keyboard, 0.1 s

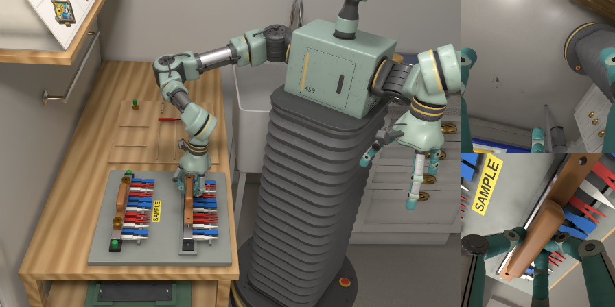R -55 917 1109, -8 100 -3, 99 8 6, 16, tips 0 -23 146, 8 10 143, -8 10 143. L 391 558 755, 0 100 0, -81 0 59, 142, tips 0 82 147, 71 -41 147, -71 -41 147. Base. Camera 1818, 4 57 82, 100 -7 0

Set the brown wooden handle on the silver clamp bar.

R> f2 x15
